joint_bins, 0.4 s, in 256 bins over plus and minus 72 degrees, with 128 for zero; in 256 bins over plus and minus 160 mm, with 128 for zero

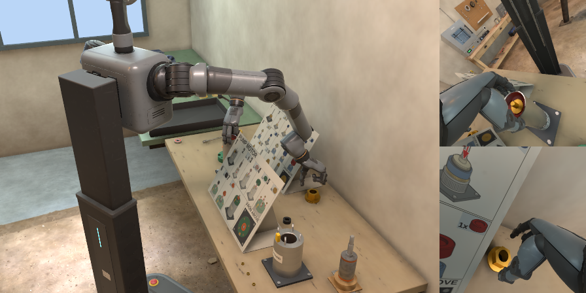R joints 70 60 -123 64 -122 33 -70, 552 -484 864, -1 0 -100, 60 -80 0, 50, tips 17 1 124, 28 91 125, 6 44 75, -13 40 66. L joints 70 6 -72 50 107 -87 -105, 495 -93 979, 0 -1 -100, 92 39 0, 59, tips 17 -9 124, 27 -85 125, 6 -85 125, -14 -43 56. Torso joints 833. Base. Camera -847 -1141 1857, 68 56 -48, 63 -78 -2

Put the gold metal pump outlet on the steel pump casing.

128 128 128 128 128 128 129 131 128 128 128 128 128 128 128 128 128 128 128 128 122 147 126 156 128 154 166 176 127 132 128 128 125 128 128 125 128 128 128 128 128 128 128 128
